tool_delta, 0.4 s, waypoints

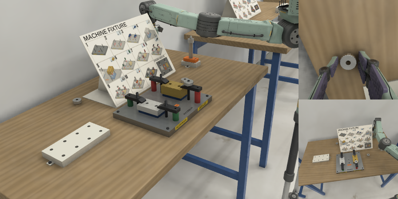R -25 560 1610, -1 100 0, 63 0 -78, 46. Base. Camera 581, -3 45 89, 100 6 0

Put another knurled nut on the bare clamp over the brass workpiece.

R500500500500500500485 B500500500
